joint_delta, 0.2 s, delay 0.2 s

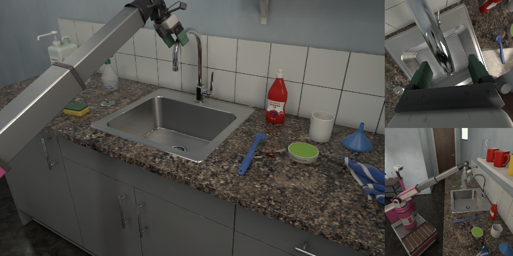R joints -42 114 290 304 -18 -90 6, 802 694 488, 50 2 -86, 46 -85 24, 78. Camera 571 -558 775, 20 86 -47, 97 -23 -1

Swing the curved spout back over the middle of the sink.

R492525476475498475494506
